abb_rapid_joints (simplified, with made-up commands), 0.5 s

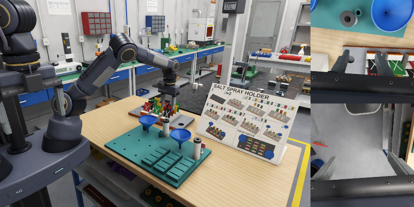R joints -44 19 -3 80 -14 94 41, 376 -30 381, 0 0 -100, 0 100 0, 110. L joints 23 35 -67 76 31 72 6, 263 647 157, 1 -6 -100, -100 -4 0, 55. Torso joints 579. Base. Camera 869 -176 601, -60 70 -39, 76 65 0
T_ROB_R: MoveAbsJ [-44.0,19.4,-3.4,80.3,-14.0,93.6,41.5], v10, fine, tool0;
T_ROB_R: g_MoveTo 110.0;
T_ROB_L: MoveAbsJ [23.2,35.2,-67.0,75.7,31.5,72.3,6.2], v10, fine, tool0;
T_ROB_L: g_MoveTo 55.0;
Set_torso [578.6];
Set_base [0.0,0.0,0.0];

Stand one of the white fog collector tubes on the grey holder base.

T_ROB_R: MoveAbsJ [-44.1,19.5,-3.3,80.2,-14.0,93.7,41.6], v10, fine, tool0;
T_ROB_L: MoveAbsJ [4.4,33.5,-72.7,89.9,28.4,61.1,12.1], v200, fine, tool0;
Set_base [-0.1,0.1,0.0];
